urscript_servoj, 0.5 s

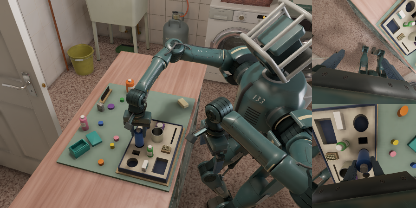R joints 105 16 -113 70 -70 78 -20, 552 -88 111, 0 0 -100, 93 -36 0, 39. L joints 126 52 -96 115 -61 101 -116, 363 206 278, 0 0 -100, 0 -100 0, 110. Torso joints 387. Base. Camera 663 706 1024, -17 -71 -68, -97 24 -1
servoj([1.8328, 0.2872, -1.9647, 1.2256, -1.2155, 1.3679, -0.3467]) # right
rq_move(165) # right
servoj([2.1938, 0.9094, -1.6796, 1.9991, -1.0605, 1.7591, -2.0231]) # left
rq_move(0) # left
set_torso([0.387])
set_base([0.000, 0.000, 0.0000])

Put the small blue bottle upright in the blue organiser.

servoj([1.8149, 0.2889, -1.9716, 1.2313, -1.2280, 1.3485, -0.3423]) # right
rq_move(178) # right
set_base([0.000, 0.000, 0.0003])
